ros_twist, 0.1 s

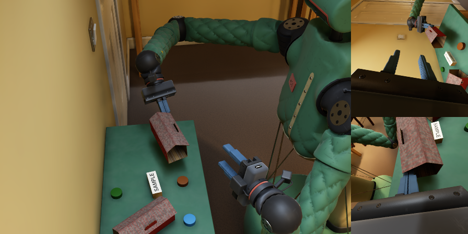R 617 19 100, -21 74 -63, 97 22 -7, 0. L 508 377 253, 37 -93 0, 19 8 -98, 45. Camera 720 1082 1008, -9 -76 -65, -99 15 -3

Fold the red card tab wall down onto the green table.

right_twist: {linear: {x: 0.034, y: -0.107, z: -0.153}, angular: {x: 0.03, y: -0.18, z: -0.14}}
right_gripper: {position: 0.000}
left_twist: {linear: {x: 0.001, y: -0.004, z: 0.001}, angular: {x: 0.00, y: 0.00, z: 0.00}}
left_gripper: {position: 0.045}
